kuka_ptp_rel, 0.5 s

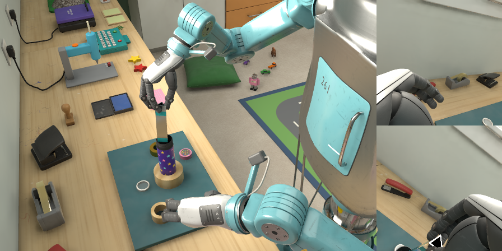R joints 41 36 -26 125 38 -93 38, 488 -184 1021, 6 13 -99, 98 16 8, 9, tips 14 33 124, 24 55 125, 6 60 125. L joints 16 28 -18 124 41 -61 58, 467 93 977, 6 -77 -64, -100 -8 0, 60, tips 15 -10 125, 21 -85 126, 4 -85 125. Torso joints 332. Base. Camera 523 552 1536, -11 -77 -62, -98 18 -6

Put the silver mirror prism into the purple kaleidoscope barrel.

R: PTP_REL {A1 1.64, A2 -1.82, A3 -5.34, A4 2.79, A5 -6.38, A6 -4.48, A7 1.26}
R: GRIP(0.0)
L: PTP_REL {A1 0.02, A2 0.02, A3 0.02, A4 -0.09, A5 0.08, A6 0.05, A7 -0.05}
L: GRIP(60.4)
